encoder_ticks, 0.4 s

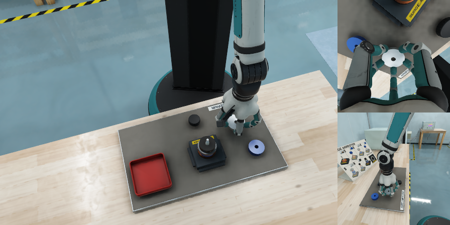R joints -20 44 110 0 26 -163, 516 165 54, 0 0 -100, -100 -5 0, 49, tips 0 -34 146, 31 -10 146, 19 25 146, -19 25 146, -31 -10 146. Torso joints 762. Camera 982 79 833, -52 -14 -84, -14 99 -8
1822,2552,3303,2046,2339,194,49,0,-34,146,31,-10,146,19,25,146,-19,25,146,-31,-10,146,762

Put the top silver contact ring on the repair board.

1821,2597,3288,2044,2306,195,34,0,-17,140,8,-3,135,3,8,135,-5,7,135,-8,-3,135,762
